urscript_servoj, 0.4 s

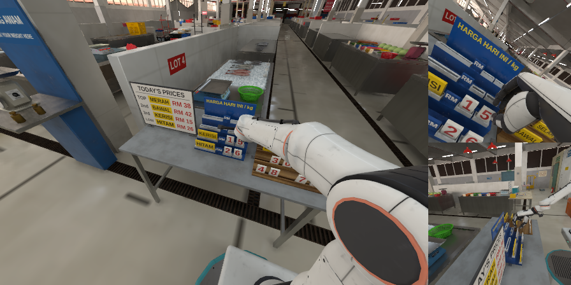R joints -28 5 114 -74 29 77, 659 237 130, 30 2 -95, 95 -2 30, 18, tips 21 47 177, 34 85 179, 9 87 178, -14 57 91, -30 56 81. Torso joints 351. Base. Head 20 42. Camera 20 186 637, 70 26 -67, 34 -94 0
servoj([-0.4963, 0.0850, 1.9890, -1.2981, 0.4998, 1.3410])
rq_move(221)
set_thumb([0.021, 0.047, 0.177])
set_index([0.034, 0.085, 0.179])
set_middle([0.009, 0.087, 0.178])
set_ring([-0.014, 0.057, 0.091])
set_little([-0.030, 0.056, 0.081])
set_torso([0.351])
set_base([0.000, 0.000, 0.0000])
set_head([0.3501, 0.7270])

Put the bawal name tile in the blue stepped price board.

servoj([-0.2666, 0.0709, 1.9335, -0.6513, 0.4260, 0.5958])
rq_move(217)
set_thumb([0.021, 0.046, 0.177])
set_index([0.033, 0.087, 0.178])
set_middle([0.009, 0.087, 0.177])
set_ring([-0.014, 0.057, 0.093])
set_little([-0.031, 0.056, 0.084])
set_base([0.000, 0.000, 0.0002])
set_head([0.3473, 0.7270])
